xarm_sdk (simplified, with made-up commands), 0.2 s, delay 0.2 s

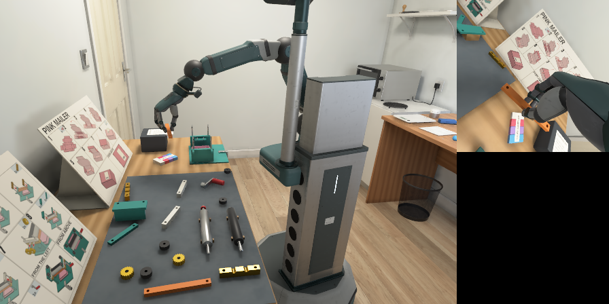R 111 603 167, 6 -1 -100, 3 100 0, 9, tips 15 31 125, 24 55 126, 6 54 126. Base. Camera -965 768 527, 86 -33 -39, -35 -94 1
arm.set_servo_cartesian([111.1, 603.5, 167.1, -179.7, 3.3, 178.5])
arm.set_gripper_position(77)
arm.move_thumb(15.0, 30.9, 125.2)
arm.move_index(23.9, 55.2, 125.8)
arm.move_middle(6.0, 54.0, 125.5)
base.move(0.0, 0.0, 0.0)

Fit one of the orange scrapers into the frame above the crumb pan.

arm.set_servo_cartesian([172.6, 520.3, 167.3, -179.2, 3.7, 171.7])
arm.set_gripper_position(0)
arm.move_thumb(15.5, 50.3, 119.2)
arm.move_index(22.3, 47.9, 123.0)
arm.move_middle(5.3, 44.0, 120.5)
